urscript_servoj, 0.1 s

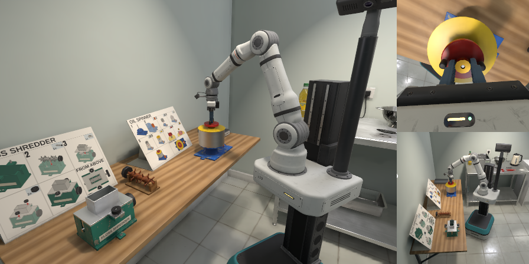R joints 77 19 107 0 54 137, 168 -479 216, 0 -1 -100, -56 -83 1, 29. Torso joints 485. Base. Camera 797 574 542, -43 -85 -31, -89 46 -2
servoj([1.3471, 0.3255, 1.8595, -0.0066, 0.9456, 2.3898])
rq_move(189)
set_torso([0.485])
set_base([0.000, 0.000, 0.0000])

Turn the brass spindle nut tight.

servoj([1.3464, 0.3234, 1.8620, -0.0054, 0.9453, 2.2882])
rq_move(200)
